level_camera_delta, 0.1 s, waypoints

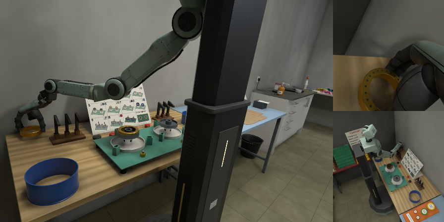R -660 453 911, 0 100 0, -100 0 -3, 92, tips 20 -1 149, 31 110 151, 8 110 150, -13 50 70. Base. Camera 503, 3 30 95, 99 -10 0

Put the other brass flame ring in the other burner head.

R500486500500500500486t501525501i499487501m500486499r500500498 B500500500
